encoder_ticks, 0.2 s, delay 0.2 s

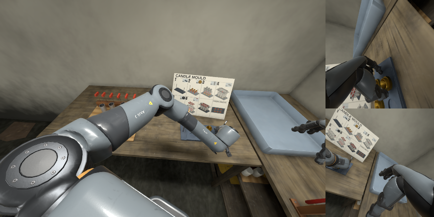R joints 2 89 6 130 74 -66 35, 515 -329 297, 0 -1 -100, 99 15 -1, 96, tips 17 -13 122, 29 106 123, 6 107 125, -18 107 121. L joints 84 13 -110 78 40 -60 62, 606 -80 43, 25 49 -83, -79 60 12, 29, tips 17 -14 124, 26 -77 125, 6 -44 74, -13 -40 66. Torso joints 628. Base. Head 27 45. Camera 123 37 646, 63 32 -70, 46 -89 0
2067,3066,2115,3527,2885,1301,2452,96,17,-13,122,29,106,123,6,107,125,-18,107,121,3004,2201,793,2937,2498,1364,2750,29,17,-14,124,26,-77,125,6,-44,74,-13,-40,66,628,0,0,2048,2356,2556

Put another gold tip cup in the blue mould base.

2068,3066,2115,3527,2885,1301,2452,96,17,-13,122,29,106,124,6,107,125,-18,107,121,3007,2205,796,2942,2498,1362,2750,27,17,-16,124,26,-76,125,6,-44,75,-13,-40,67,628,0,0,2048,2356,2556
